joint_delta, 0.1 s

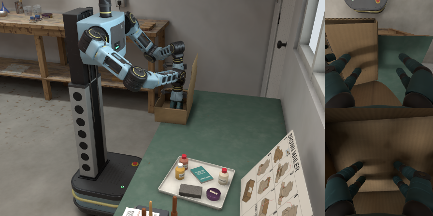R joints 58 15 -85 80 61 -81 -24, 449 -21 777, 0 0 -100, 1 100 0, 63, tips 18 -41 131, 19 38 131, -19 40 131, -19 -39 131. L joints 27 26 -37 114 36 -113 -42, 426 142 878, 9 0 -100, -2 100 0, 97, tips 19 49 131, 19 -65 126, -19 -48 131, -19 49 131. Torso joints 713. Base. Camera 768 -1582 1619, -22 86 -46, 97 25 1

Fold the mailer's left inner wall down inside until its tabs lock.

R495498497491497508496508t500497500i500505501m500503500r500495500 L515499475477509513516428t500472497i500557498m500543492r500457492 B500500500
